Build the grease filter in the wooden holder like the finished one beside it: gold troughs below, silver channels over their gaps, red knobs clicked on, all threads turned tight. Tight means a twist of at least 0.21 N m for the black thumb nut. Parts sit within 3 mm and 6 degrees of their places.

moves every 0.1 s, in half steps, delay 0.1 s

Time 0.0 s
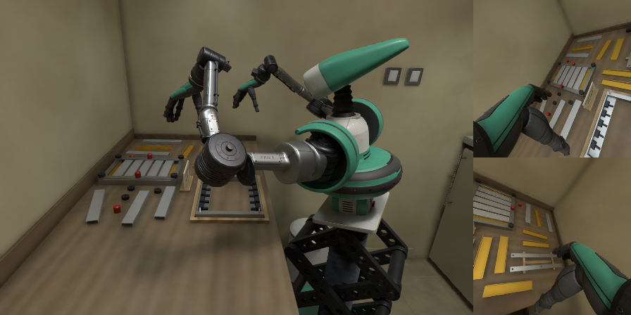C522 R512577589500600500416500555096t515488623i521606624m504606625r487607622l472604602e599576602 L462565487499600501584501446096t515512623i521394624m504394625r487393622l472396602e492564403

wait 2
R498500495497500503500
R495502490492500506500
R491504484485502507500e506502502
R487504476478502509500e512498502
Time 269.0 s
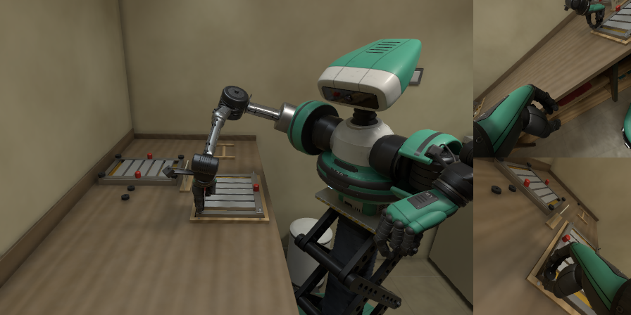C522 R472631465500600501482499598023t516527624i524564626m506566625r490543556l478542551e498556516 L578594368500600500600500504016t515469625i523439626m507438626r490460566l479461559e682571376

R501500503498406499500t499494500i499509500m500505500r500499502l500499501
R501498503500388500500t499494500r500497504l501498505
R502498501500384500500t499496500i500506500r500499505l500498503
R500498500499384502500t499500500r500499503l501498505
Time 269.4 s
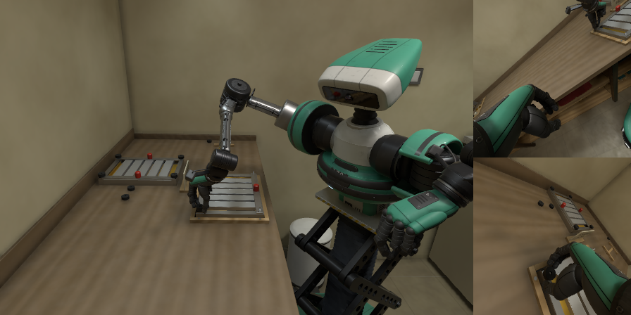C522 R472631465500600501421499561035t515521624i523572626m506571625r490541559l478540554e500550527 L578594368500600500600500504016t515469625i523439626m507438626r490460566l479461559e682571376

R500498500498384499500r500501504l500500503
R502498501500386500500t500501500i500499500
R500498500499386502500r500501503l500500502
R500498500497384501500r500500502e541552609
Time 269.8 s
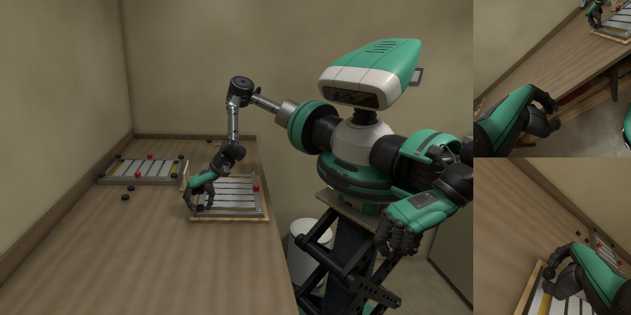C522 R472631465500600501401500483034t515522624i524571626m506571625r490542563l478540557e506553549 L578594368500600500600500504016t515469625i523439626m507438626r490460566l479461559e682571376

R499498502498390499500e539540583
R497498501498406499500l501500501e532504549
R498498499498420499500r500499501e521476518
R496498501500428500500
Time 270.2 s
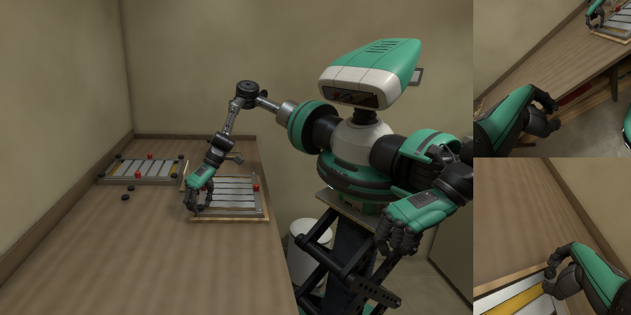C522 R473631465500600501435501424034t515522624i524571626m506571625r490541565l479540559e513555560 L578594368500600500600500504016t515469625i523439626m507438626r490460566l479461559e682571376

R496498501500430500500l500499501
R495500502500430500500r500499501
R497500503497430501500
R499500502500424500500
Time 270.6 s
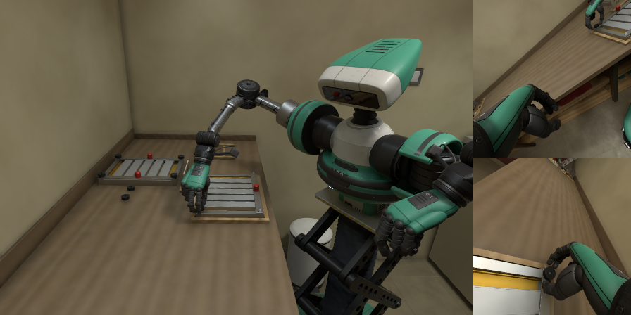C522 R472631465500600501480501402034t515522624i524571626m506571625r490540566l479539560e512559560 L578594368500600500600500504016t515469625i523439626m507438626r490460566l479461559e682571376

R500498500500414500500
R501498498500406500500
R501500498498396499500
R501500498498388499500
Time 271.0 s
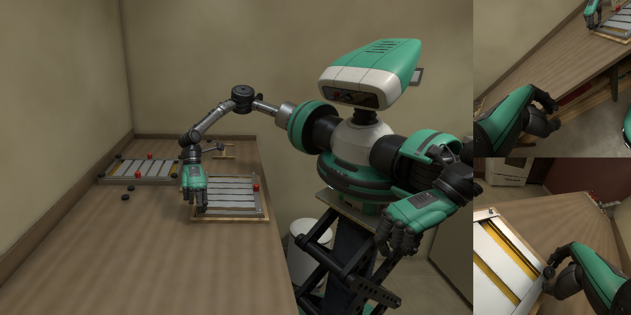C522 R472631465499600501543501410034t515522624i524571626m506571625r490540566l479539560e505562551 L578594368500600500600500504016t515469625i523438626m507438626r490460566l479461559e682571376

R501500498500384500500
R500500500500382500500
R500500500502382501500
R500502500502384501500
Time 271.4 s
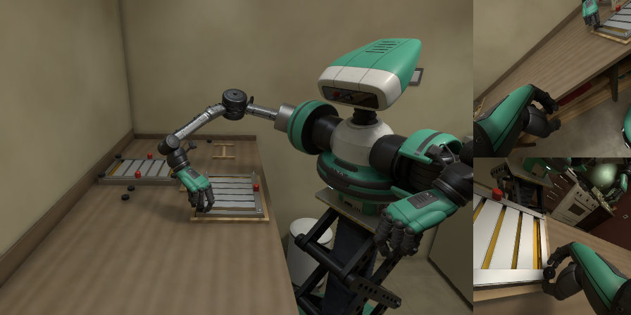C522 R472631465500600500596500471034t515522624i524571626m506571625r490540566l479539560e497563531 L578594368500600500600500504016t515469625i523438626m507438626r490460566l479461559e682571376

R500502500502384501500
R499502502502384501500
R499500502501384503500e500500445
R501498504501398504500e498508474
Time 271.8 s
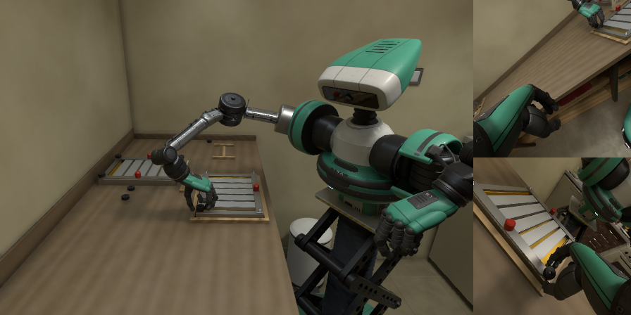C522 R472631465501600499586500550034t515522624i524571626m506571625r490540566l479539560e496563515 L578594368500600500600500504016t515469625i523439626m507438626r490460566l479461559e682571376

R499498504501438504500
hold
R497498501502496501500
R500500500502500501500
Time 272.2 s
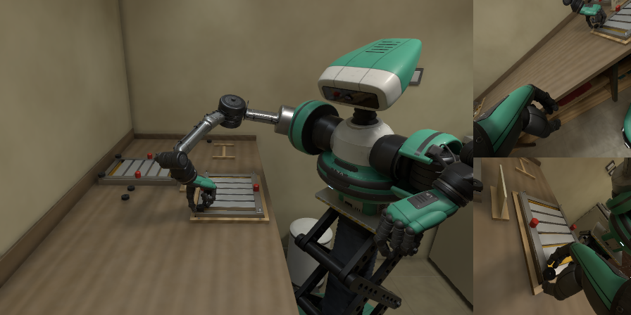C522 R472631465500600500569500572034t515522624i524571626m506571625r490540566l479539560e496564514 L578594368500600500600500504016t515469625i523439626m507438626r490460566l479461559e682571376

Rt500504500i500494500m500496500
R500500500499502502500t500505500i500493500m500495500
R499500502500504500500i500493499m500495500
R499498502500506500500t500504500i500493499m500495500
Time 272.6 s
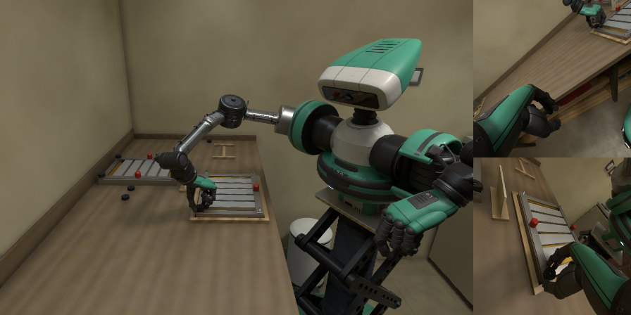C522 R472631465499600500570500571025t515526624i524565626m506567625r490540566l479539560e496564514 L578594368500600500600500504016t515469625i523439626m507438626r490460566l479461559e682571376

R500500500502520501500t500504500i500494500m500495500
R501500498500558500500t500499500i500498500m500495500e500492506
R499500497500594500500t501504499m500498499
R498500499500612500500t501511497i499496498m500496498r500500498l500501498
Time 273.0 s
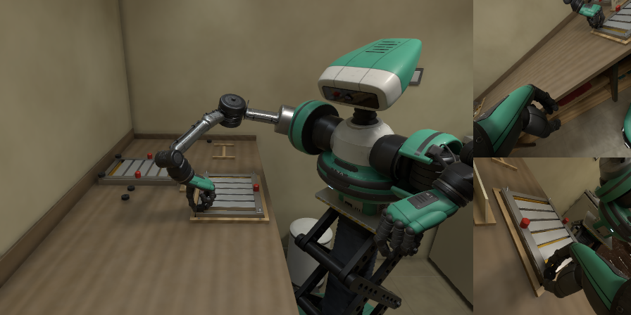C522 R472631465499600501591500541022t515526625i524563626m507565626r490540566l479539560e496563517 L578594368500600500600500504016t515469625i523439626m507438626r490460566l479461559e682571376

R498500499498616499500t502517495i498492497m499492496r500500497l501500497
R498498499498618499500i498491497m499491496
R498498499498618499500t502516496i498490497m499490496r500500497l501501497
R500496500497616501500t501515496r500500497l501501497
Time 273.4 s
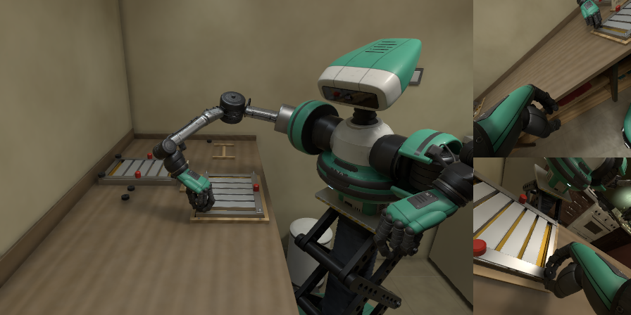C522 R472631465500600501592501460019t515530624i524563625m506564625r490540563l479539557e498564533 L578594368500600500600500504016t515469625i523439626m507438626r490460566l479461559e682571376

R498496499499616502500
R498498499499616502500r500500497l500500498
R498498499497612501500
R498496499497604501500r500500497l500500498
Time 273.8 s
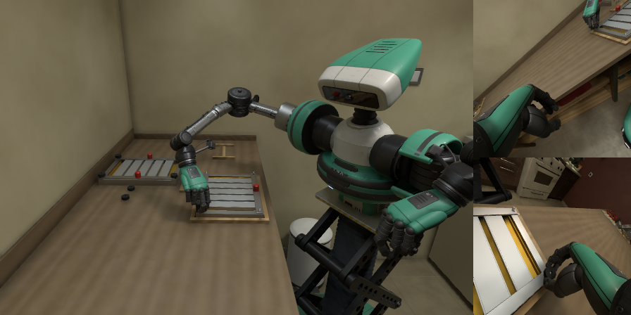C522 R472632465500600502534502406019t515529624i524562625m506564625r491540560l479540554e506562553 L578594368500600500600500504016t515469625i523439626m507438626r490460566l479461559e682571376

R497496501497594501500
R500498500499586502500
R501498498499578502500m500492497r499501499l500501499
R503498499500574500500e514476509
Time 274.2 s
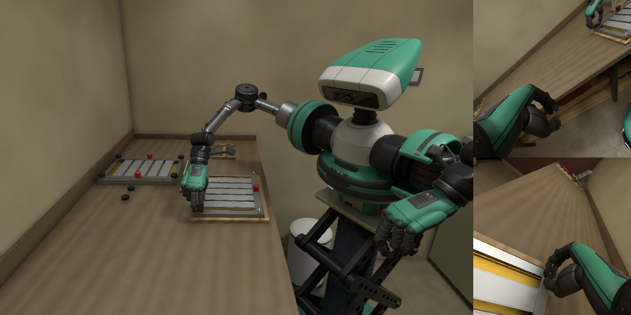C522 R472632465499600501472501404019t515529624i524562625m506564625r490540558l479540552e512559561 L578594368500600500600500504016t515469625i523439626m507438626r490460566l479461559e682571376

R502498501498574499500e507490504
R502498501500576500500r500501499l500501499e497506497
R500498500500580500500e489508490
R500498500500588500500
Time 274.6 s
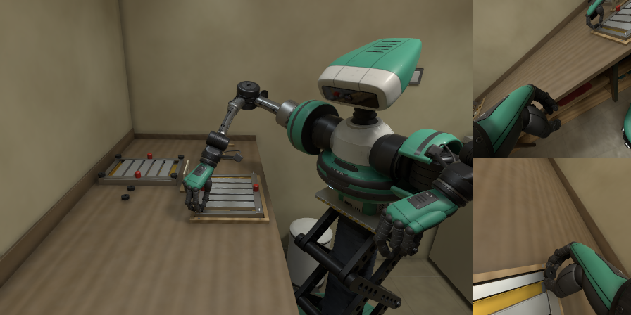C522 R472632465500600501427500431019t513529624i524562625m506564625r490541557l478541551e512559561 L578594368500600500600500504016t515469625i523439626m507438626r490460566l479461559e682571376

R500498500500600500500r500502499
R502500501502608501500
R501500503502614501500e460462395
R501500503503616499500
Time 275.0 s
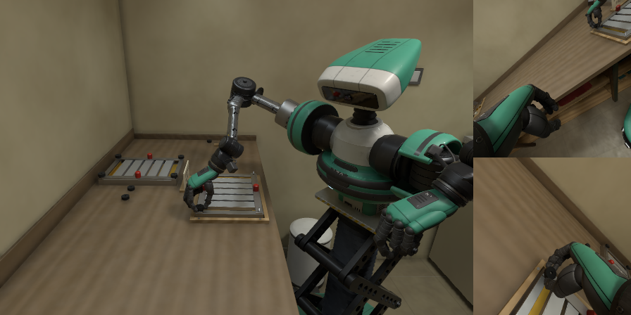C522 R472631465499600500400499498019t514529624i524562625m506564625r490543556l478542551e505551545 L578594368500600500600500504016t515469625i523439626m507438626r490460566l479461559e682571376

R501500503503618499500
R502500501503618499500
R504500501500616500500
R504500501500616500500e486520423
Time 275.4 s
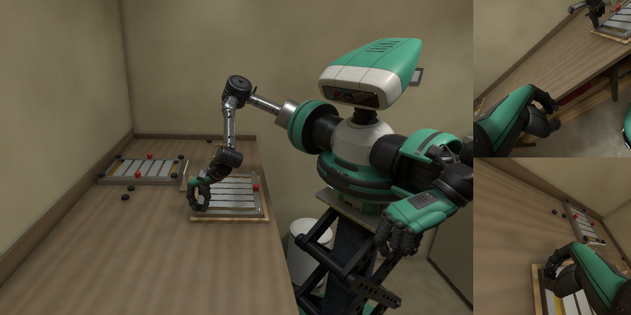C522 R472631465499600500431499573019t515529624i525562626m506564625r490543556l478542551e500549524 L578594368500600500600500504016t515469625i523439626m507438626r490460566l479461559e682571376

R504500501500616500500e483540444
R502500501501594498500e483548464
R502500501501552498500
hold
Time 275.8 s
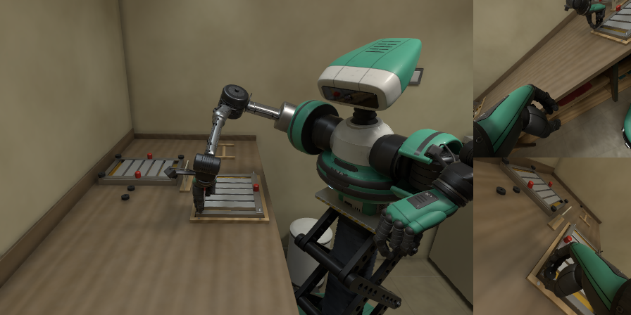C522 R472631465500600501488499599019t515529624i524562625m506564625r490543556l478542551e497557515 L578594368500600500600500504016t515469625i523439626m507438626r490460566l479461559e681571376

hold
hold
R502500501500496500500t501509498i499494499m500496499
R502500501500494500500t500501500i500499500m500499500
R502500501498492499500t500499500i500501500m500501500
